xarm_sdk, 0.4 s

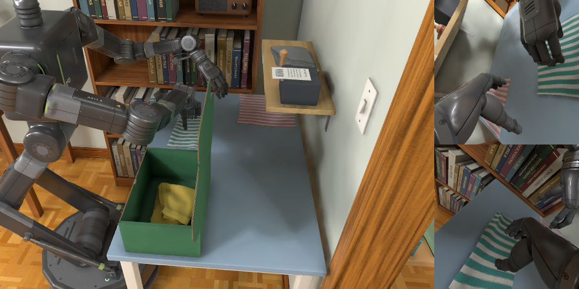R 413 201 801, 0 1 -100, 12 99 1, 65, tips 15 7 124, 21 87 125, 4 87 125, -13 87 122, -28 89 109. L 516 353 862, 22 12 -97, -59 80 -3, 96, tips 15 12 123, 21 -104 125, 4 -106 125, -13 -107 122, -28 -104 102. Base. Camera 526 -984 1623, 1 78 -62, 100 0 1
right.set_servo_cartesian([413.2, 201.4, 800.8, 179.2, -0.1, 172.9])
right.set_gripper_position(572)
right.move_thumb(15.0, 7.1, 124.3)
right.move_index(21.2, 86.5, 125.1)
right.move_middle(4.3, 86.9, 125.5)
right.move_ring(-12.9, 87.0, 122.0)
right.move_little(-27.9, 89.2, 109.2)
left.set_servo_cartesian([516.2, 353.2, 861.8, -178.0, 14.5, -143.1])
left.set_gripper_position(850)
left.move_thumb(14.7, 12.0, 123.0)
left.move_index(20.9, -103.8, 124.8)
left.move_middle(3.7, -106.4, 125.2)
left.move_ring(-12.6, -106.9, 121.8)
left.move_little(-27.7, -104.0, 102.4)
base.move(0.0, 0.0, 0.0)

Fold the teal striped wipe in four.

right.set_servo_cartesian([412.7, 201.5, 784.4, 179.1, 0.0, 173.4])
right.set_gripper_position(573)
right.move_thumb(15.0, 6.9, 124.3)
right.move_index(21.2, 86.6, 125.0)
right.move_middle(4.3, 87.1, 125.5)
right.move_ring(-12.8, 86.7, 122.0)
right.move_little(-27.8, 89.3, 109.4)
left.set_servo_cartesian([516.8, 353.3, 862.4, -177.7, 15.2, -143.4])
left.move_thumb(14.7, 12.5, 122.5)
left.move_index(20.9, -105.8, 124.6)
left.move_middle(3.7, -106.7, 125.2)
left.move_ring(-12.5, -106.5, 121.8)
left.move_little(-27.7, -104.2, 102.3)
